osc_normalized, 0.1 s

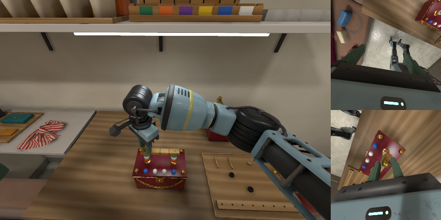R 468 27 999, 0 0 -100, 79 61 0, 30. L 289 301 1206, 0 0 -100, 0 -100 0, 110. Base. Head -7 37. Camera 153 -10 1409, 79 -10 -61, -12 -99 0

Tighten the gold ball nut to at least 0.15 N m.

[-0.002, 0.001, 0.001, 0.000, -0.002, 0.322, 0.46, 0.000, 0.000, 0.000, 0.000, 0.000, 0.000, -1.00, 0.000, 0.000, 0.000, 0.000, 0.000]
